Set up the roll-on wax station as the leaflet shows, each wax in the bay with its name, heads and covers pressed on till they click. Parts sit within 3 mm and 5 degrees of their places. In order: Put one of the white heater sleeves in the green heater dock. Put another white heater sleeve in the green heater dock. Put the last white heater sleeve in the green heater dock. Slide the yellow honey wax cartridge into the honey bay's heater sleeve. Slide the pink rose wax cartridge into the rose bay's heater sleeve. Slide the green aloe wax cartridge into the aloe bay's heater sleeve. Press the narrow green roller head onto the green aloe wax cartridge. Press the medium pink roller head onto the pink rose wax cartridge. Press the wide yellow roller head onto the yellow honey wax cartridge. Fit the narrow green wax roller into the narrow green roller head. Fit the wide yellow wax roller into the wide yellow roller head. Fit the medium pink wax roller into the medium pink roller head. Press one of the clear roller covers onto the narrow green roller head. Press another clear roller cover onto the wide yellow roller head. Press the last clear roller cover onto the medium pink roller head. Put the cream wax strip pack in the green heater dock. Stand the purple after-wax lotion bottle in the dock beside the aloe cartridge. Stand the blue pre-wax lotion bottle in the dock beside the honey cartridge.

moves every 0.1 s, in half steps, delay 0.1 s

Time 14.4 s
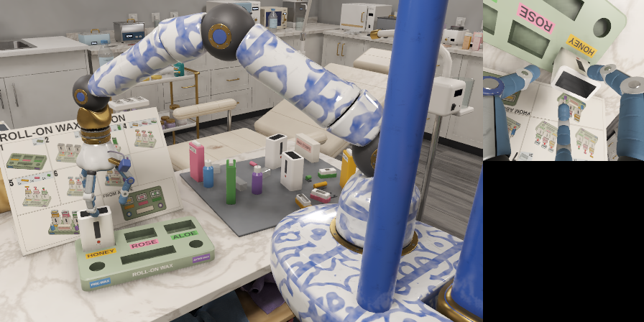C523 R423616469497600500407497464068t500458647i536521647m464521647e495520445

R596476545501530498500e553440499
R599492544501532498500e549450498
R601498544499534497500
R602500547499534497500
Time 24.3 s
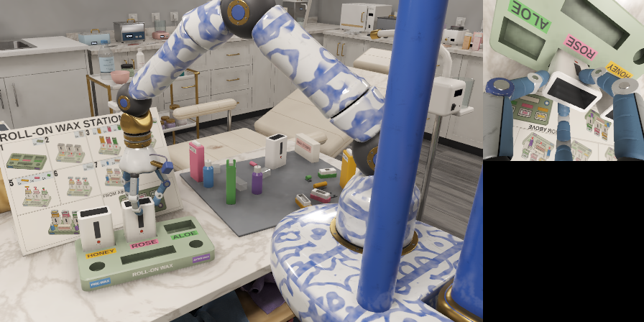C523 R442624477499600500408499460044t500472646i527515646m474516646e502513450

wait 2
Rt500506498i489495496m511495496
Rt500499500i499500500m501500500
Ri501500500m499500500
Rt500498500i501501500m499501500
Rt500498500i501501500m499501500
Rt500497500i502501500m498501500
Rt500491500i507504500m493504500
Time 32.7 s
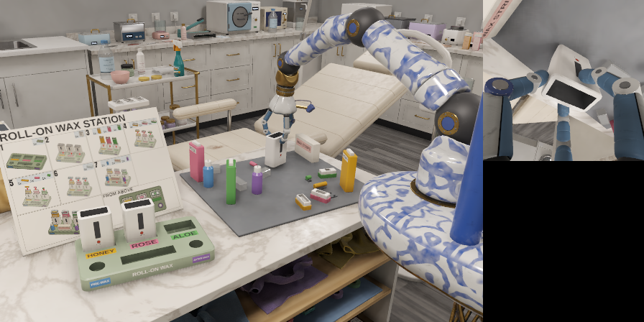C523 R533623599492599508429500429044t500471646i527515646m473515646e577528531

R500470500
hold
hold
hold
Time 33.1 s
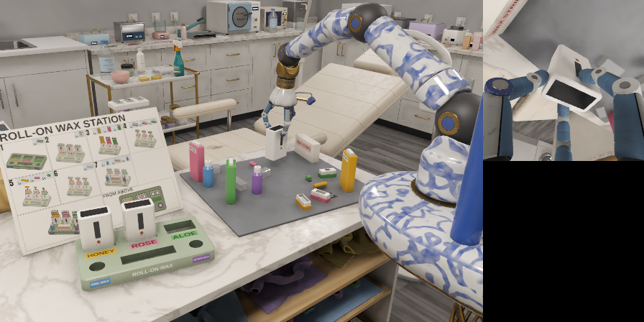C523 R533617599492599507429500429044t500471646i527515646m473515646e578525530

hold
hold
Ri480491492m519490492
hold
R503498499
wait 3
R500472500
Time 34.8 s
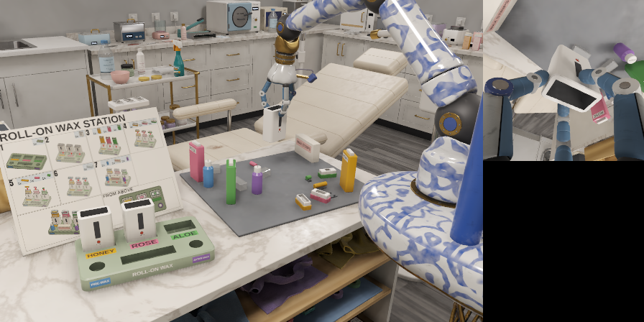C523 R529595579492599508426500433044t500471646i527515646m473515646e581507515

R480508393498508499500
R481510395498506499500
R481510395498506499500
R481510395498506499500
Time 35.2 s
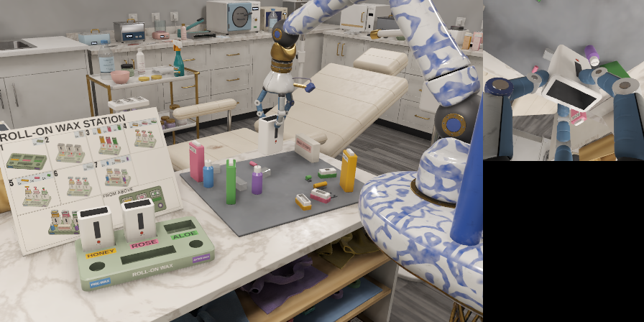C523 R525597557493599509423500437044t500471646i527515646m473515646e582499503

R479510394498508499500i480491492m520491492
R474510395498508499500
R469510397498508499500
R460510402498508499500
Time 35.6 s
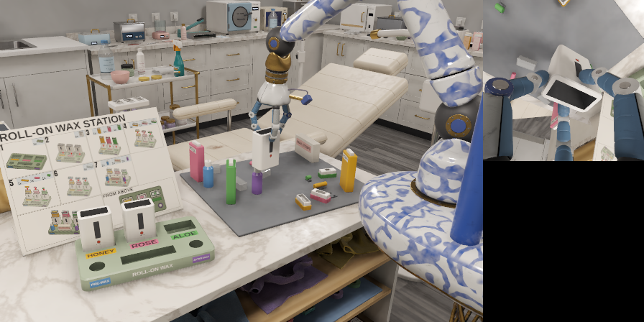C523 R519600532493599509419500442044t500471646i527516646m473516646e581494490

R452512407498508499500
R439514414498508499500
R432514422497508501500
R423514427497510501500e449526473
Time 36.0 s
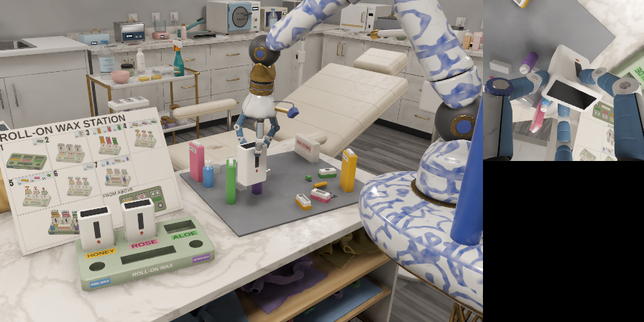C523 R506603514494600508415499447044t500471646i527516646m473516646e574496485

R418514433499510502500
R411516439500508500500
R411514443499508502500
R410516445499510502500
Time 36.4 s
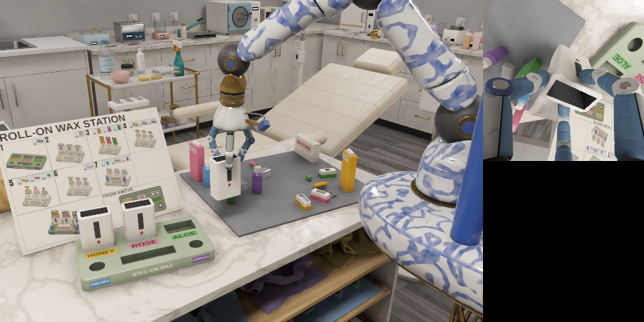C523 R490606502495600508412500452044t500471646i527516646m473516646e564502481

R413518444499510502500
R412524446499508502500
R419530451499508502500
R442534463499506502500
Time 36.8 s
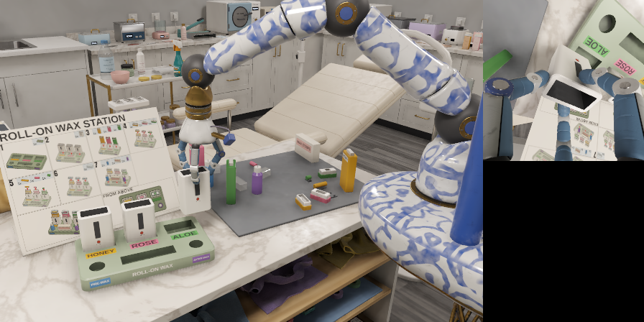C523 R472610490496600508409500458044t500471646i527516646m473516646e550515476

R466536478i479492492
R486522492
hold
hold
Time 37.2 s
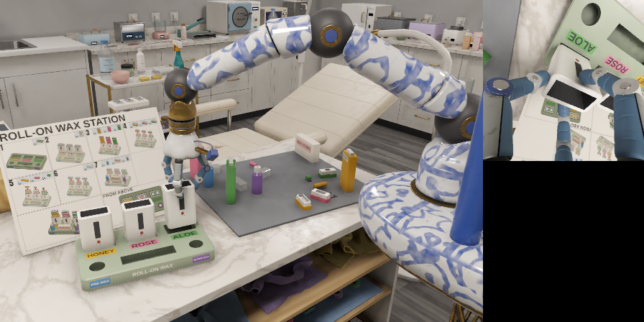C523 R465616486496600507408499460044t500472646i527516646m473516646e543525474

R501498503499502502500
hold
hold
R498502499501498503500
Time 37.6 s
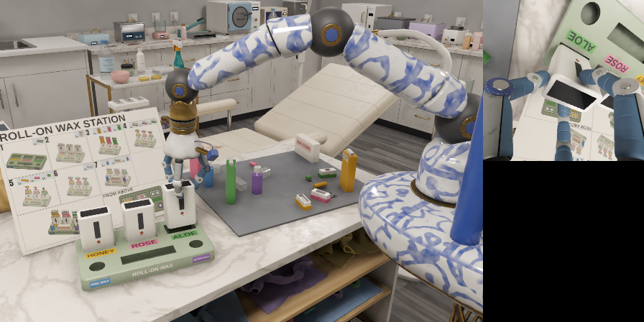C523 R465616486495600507408498461044t500472646i527516646m473516646e544525474

R497506501
R499512502
R499518502
R500522500
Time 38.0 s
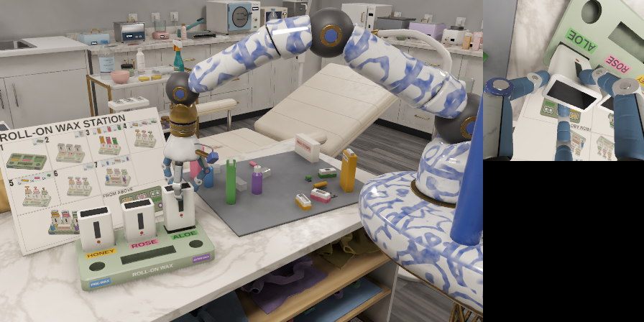C523 R465618486494600508408498460044t500472646i527516646m473516646e543525474

R501522498
R503522499
R500520500t500513496m521491492
R500512500
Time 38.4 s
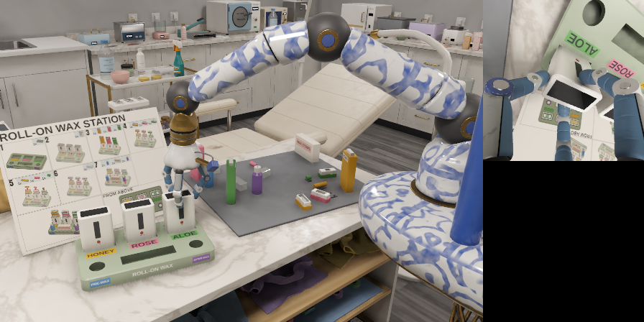C523 R465623486494600508408498460044t500472646i526516646m473516646e542527474

R500504500
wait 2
R500502500t500506498i489496497m511495497
Rt500501500i499500500m501500500
Rt500499500i501500500m499500500
Rt500498500i501501500m499501500
Rt500498500i501501500m499501500
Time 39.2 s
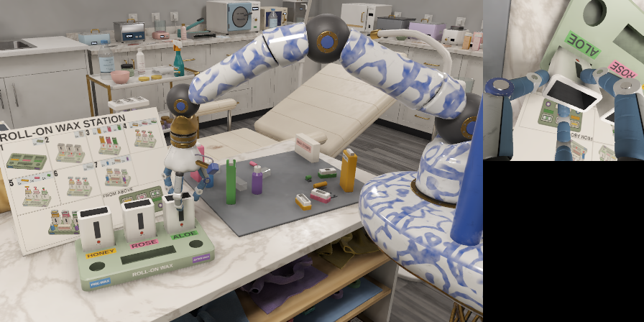C523 R465624486494600508408498460048t500470646i528517646m471517647e542528474

Rt500497500i502502500m498502500
Rt500491500i508505500m493504500
Rt500491500i508504500
Rt500493500i505502500m496502500
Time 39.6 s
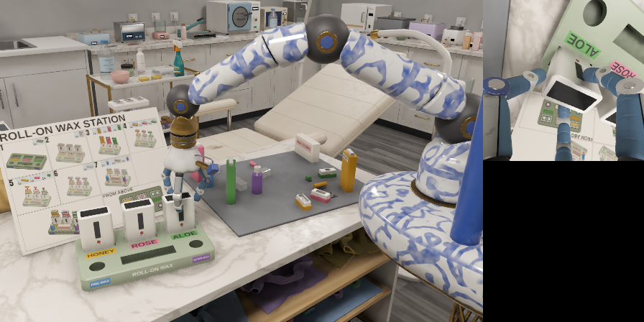C523 R465625486494600508408498460059t500464646i533520647m467520647e542528474

hold
R500490500
R500472500
R500454500
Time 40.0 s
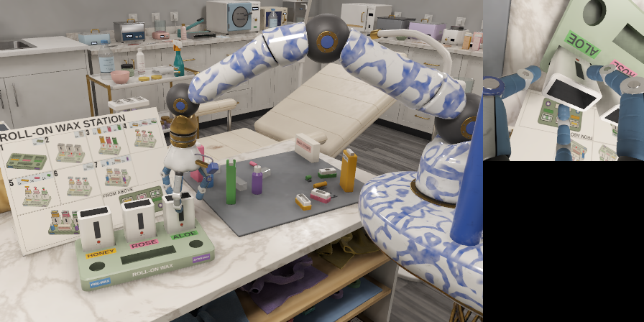C523 R465622486494600508408498460066t500460646i536521647m465521647e542527474

R500442500
R502444501
R500452500
R500470500
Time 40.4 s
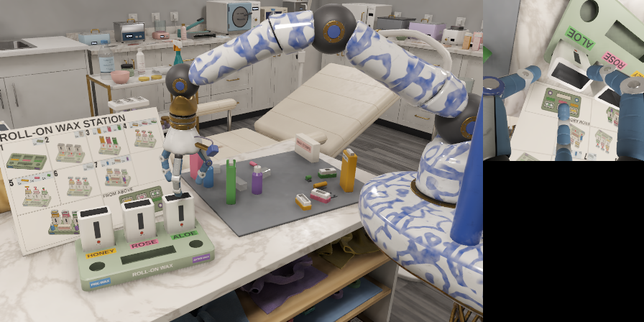C523 R465612486494600508408497460066t500459646i536521647m465521647e545523474

R500486500
hold
hold
hold
R521500512500510500500t500505500i496497500m504497500
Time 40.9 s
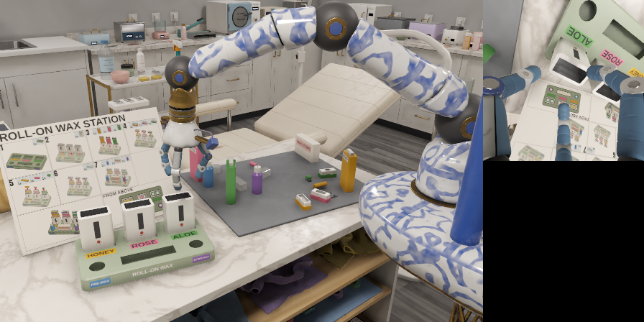C523 R465609486494600507408498460066t500459646i536521647m465521647e545522474

R546500525498520499500
R567496536498530499500i496497500m504497500
R581496544498536499500t500504500i496498500m504497500
R586498547498540499500t500502500m503498499
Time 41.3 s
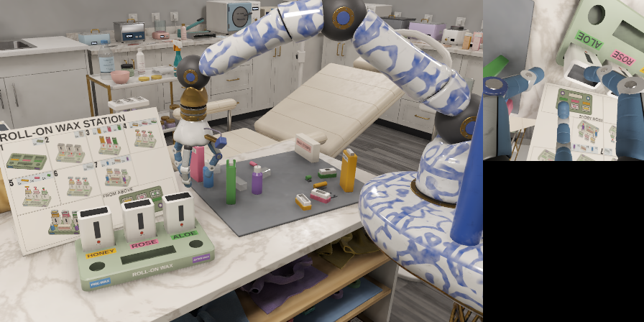C523 R475609492495600507403497476056t500464646i532518647m469518647e553512476

R586498547499540497500t500507498i491495497m509495497
R585496546499540497500t500501500i499499500m502499500e540462503
R586496547497540497500t500506499i493496498m507496498e540464503
R586498547497540497500t500498501i502501501m497502501
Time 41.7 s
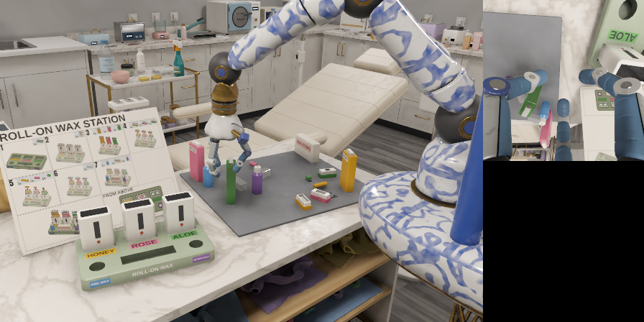C523 R493609502497600507400497505045t500469646i527515645m474515646e562503477

R586498547499540497500i502501501m497502501
R586498547498538499500
R586496547498540499500
R585498546498540499500
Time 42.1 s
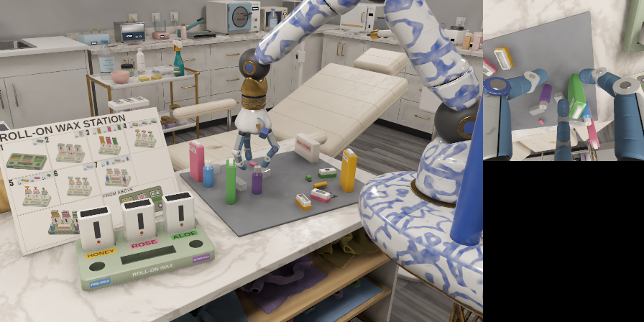C523 R512609511499600506406497533049t500468646i528516646m472516646e571497479

R586498547499540497500
R588498548499538497500
R586498547498540499500
R585498546498540499500
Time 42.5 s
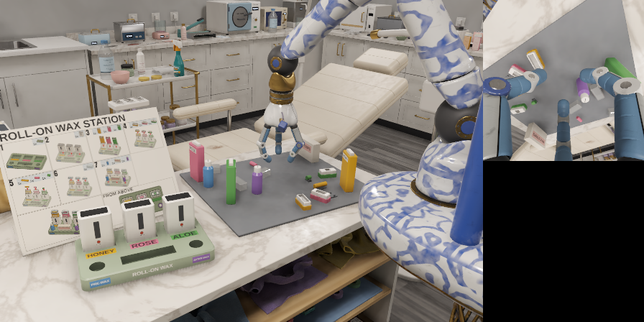C523 R528609520501600505417498556049t500467646i528516646m472516647e577493481

R585498546498538499500
R586498547498538499500
R586498547498540499500
R584498548498540499500
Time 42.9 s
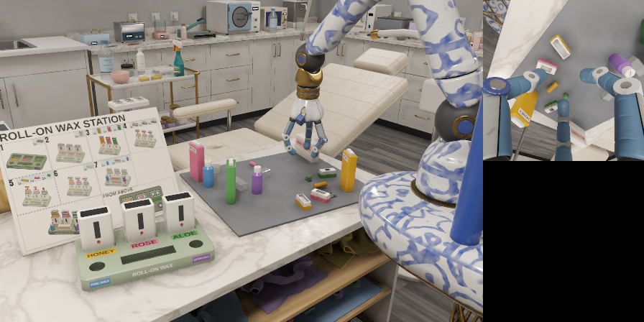C523 R549608531501600502439499580049t500467646i528516646m472516647e587490484

R586498549500540500500
R586498547500540500500
R585500544500538500500
R585506546497538501500
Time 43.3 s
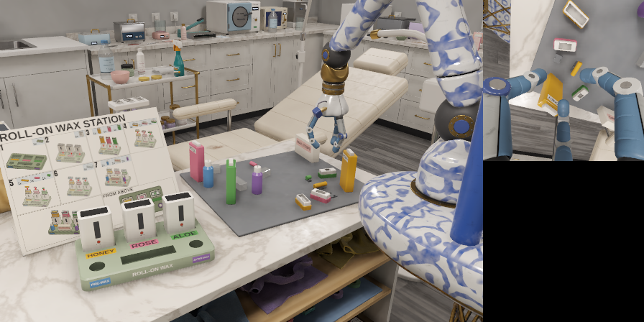C523 R567608541501600501465499594049t500467646i528516646m472516647e592489488

R579514544499536502500
R562526534500528500500e490512528
R539532520501518498500
R517522510501510498500
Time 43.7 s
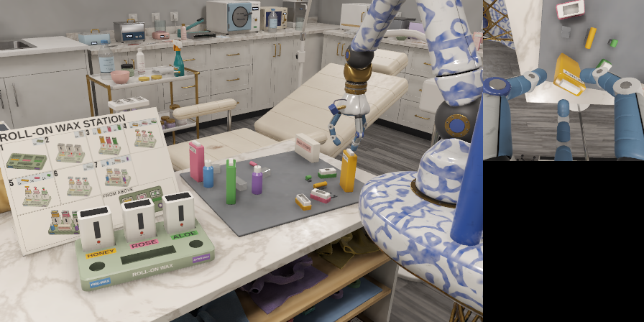C523 R581611548499600500486500599049t500467646i528516646m472516647e592490493

R507508503
hold
hold
hold
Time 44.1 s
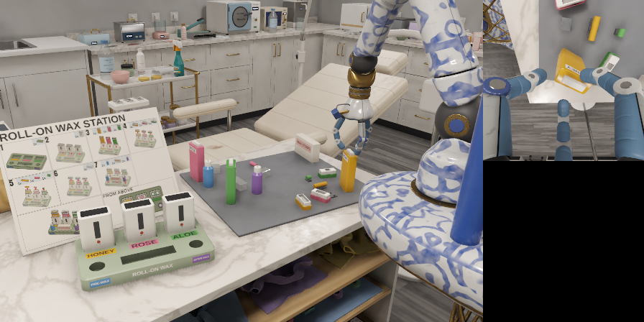C523 R583614549500600500490500600049t500467646i528516646m472516647e591492495

hold
R498516505500498500500t500504500i496498500m504498500
R497532512
R500538511t500504500i496498500m504498500
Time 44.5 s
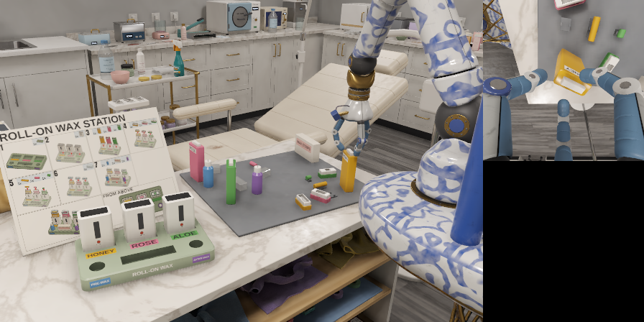C523 R583616550500600500490500599046t500469646i527515647m473516647e590492496

R500532504t500504500i496498500m504497500
R500518500t500504500i496498500m504497500
Rt500504500i496498500m504497500
Rt500504500i496498500m504498500
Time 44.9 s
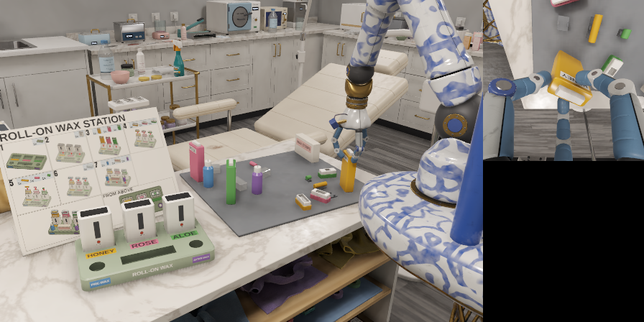C523 R583622551500600500490500599035t500474646i522513646m478513647e587496501

Rt500499500i496498500m505498500
Rt500499500i496497500m501500500
Rt500503499i497498498m504498498
Rt500509497i491495495m510495495
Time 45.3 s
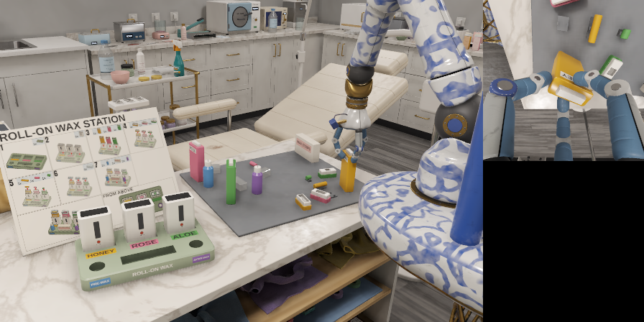C523 R583622551500600500490500599032t500474646i520511647m479512647e587495501

R501496498t500513495i486492492m516492492
R503476499i485492492m516491492
R502452501i486492493
R499426502
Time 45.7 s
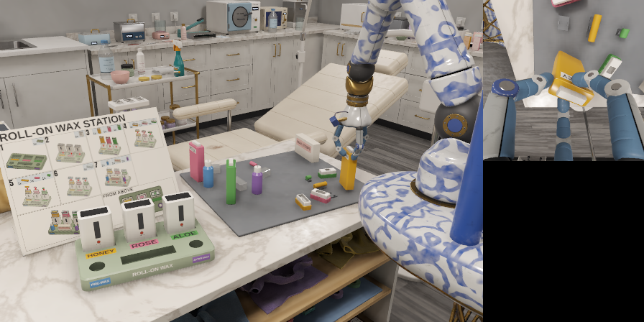C523 R583617551500600500489500599028t500478646i519510646m481511646e589493498

R499410502m515492493
R500402500
R500408500
R499424502
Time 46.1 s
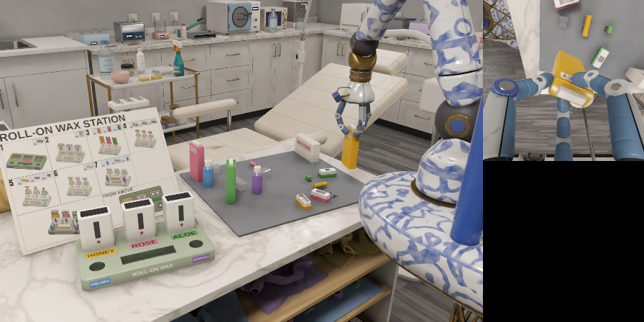C523 R583598551500600500489500599028t500478646i519510646m481511646e598487487

R499444502
R499470502i485494494
hold
R500498500
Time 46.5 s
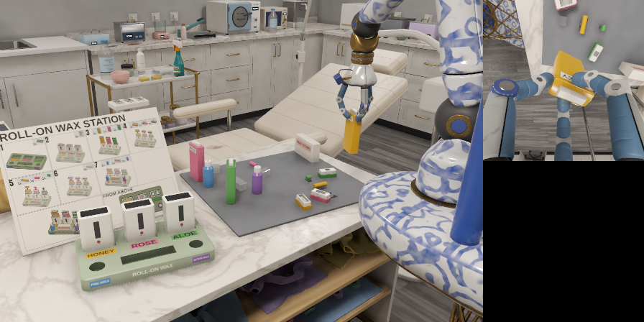C523 R583590551500600500490500599028t500478646i519510646m481511646e601486484

hold
hold
R500500500 B500503500
B500510500
B500518500
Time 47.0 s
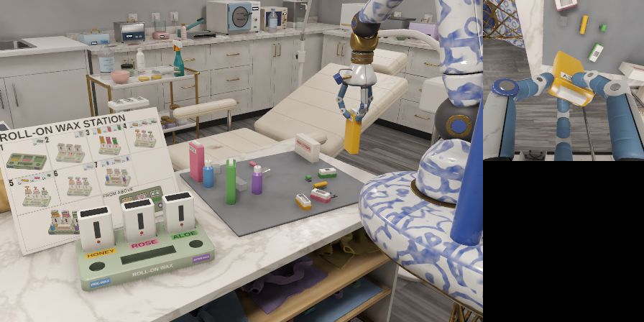C523 R582590551500600500490500599028t500478646i518510646m481511646e600486483

B500524500
B500531500
B500537499
B500543499
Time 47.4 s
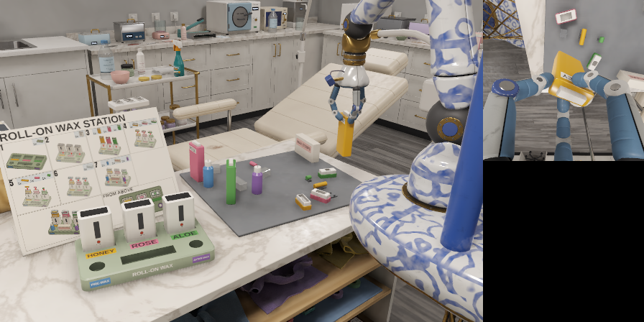C523 R575590545500600500490500599028t500478646i518510646m481511646e593486478

Rm516493493 B500547500
B500551500
B500552500
B500554499
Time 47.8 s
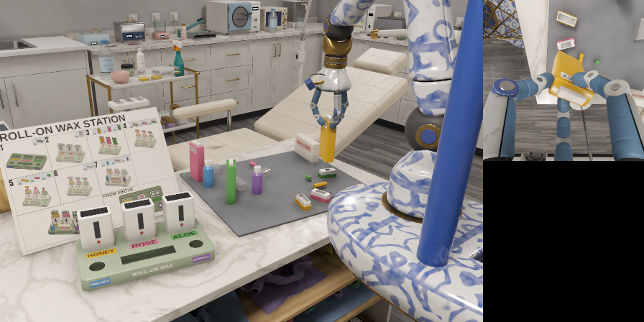C523 R559590534500600500490500599028t500478645i518511646m481511646e578486467

B500554499
B501553500
B501551500
B500549499
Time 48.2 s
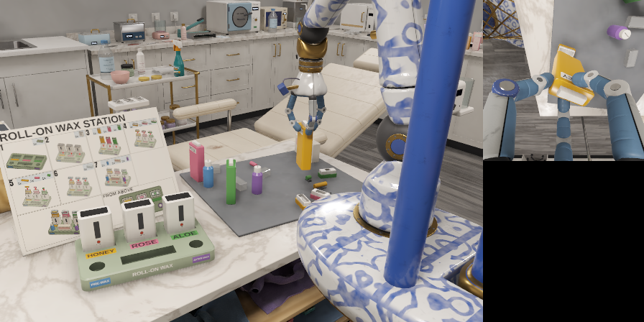C523 R541590520500600500490500599028t500478645i519511646m481511646e560486454

B500546499
B500541500
B500535500
B500528500
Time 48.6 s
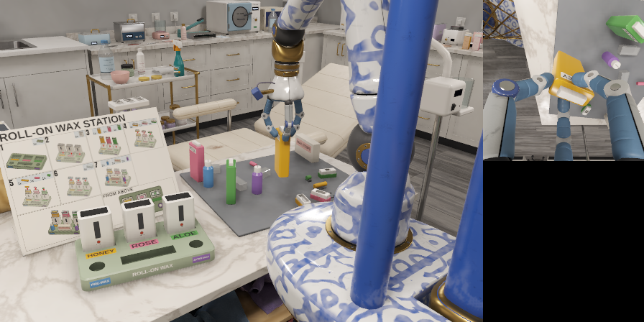C523 R524590508500600500490500599028t500478645i519511646m481511646e541486440

B500521500
B500514500
Ri485494492 B500507500
hold
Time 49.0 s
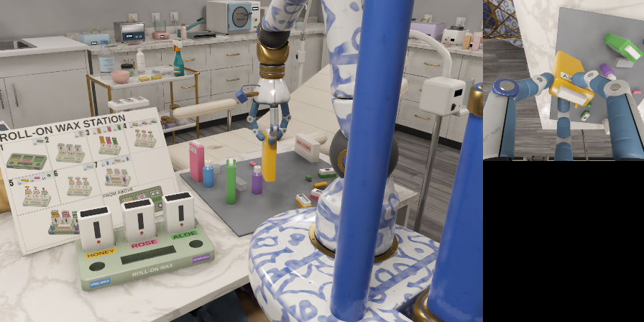C523 R518590503500600500490500599028t500478645i519511646m481511646e536486437

hold
R477498492500508500500
R450496480500518500500
R423494471500528500500
